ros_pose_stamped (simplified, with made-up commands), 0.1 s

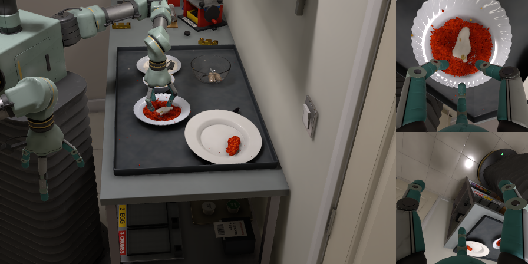R 417 -321 229, 0 0 -100, -50 86 0, 142, tips 0 -82 147, 71 41 147, -71 41 147. L 362 307 74, 0 0 -100, 90 45 0, 58, tips 0 37 147, 32 -18 146, -32 -19 146. Base. Camera 1189 -1067 1108, -35 73 -59, 89 46 3
right_pose: {position: {x: 0.4166, y: -0.3206, z: 0.2291}, orientation: {x: 0.261, y: -0.965, z: -0.001, w: 0.000}}
right_gripper: {position: 0.1421}
right_thumb: {thumb_x: 0.0000, thumb_y: -0.0821, thumb_z: 0.1466}
right_index: {index_x: 0.0707, index_y: 0.0408, index_z: 0.1467}
right_middle: {middle_x: -0.0707, middle_y: 0.0408, middle_z: 0.1467}
left_pose: {position: {x: 0.3622, y: 0.3070, z: 0.0739}, orientation: {x: -0.526, y: -0.850, z: 0.001, w: 0.000}}
left_gripper: {position: 0.0580}
left_thumb: {thumb_x: 0.0000, thumb_y: 0.0372, thumb_z: 0.1466}
left_index: {index_x: 0.0321, index_y: -0.0184, index_z: 0.1462}
left_middle: {middle_x: -0.0318, middle_y: -0.0187, middle_z: 0.1462}
base: {forward: 0.0000, left: 0.0000, turn_left: 0.000}

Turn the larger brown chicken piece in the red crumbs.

right_pose: {position: {x: 0.4167, y: -0.3207, z: 0.2289}, orientation: {x: 0.261, y: -0.965, z: -0.002, w: 0.001}}
right_thumb: {thumb_x: 0.0000, thumb_y: -0.0826, thumb_z: 0.1466}
left_pose: {position: {x: 0.3628, y: 0.3146, z: 0.0688}, orientation: {x: -0.544, y: -0.838, z: 0.036, w: -0.012}}
left_gripper: {position: 0.0501}
left_thumb: {thumb_x: 0.0000, thumb_y: 0.0322, thumb_z: 0.1466}
left_index: {index_x: 0.0281, index_y: -0.0164, index_z: 0.1462}
left_middle: {middle_x: -0.0289, middle_y: -0.0167, middle_z: 0.1462}
base: {forward: 0.0000, left: -0.0002, turn_left: 0.000}
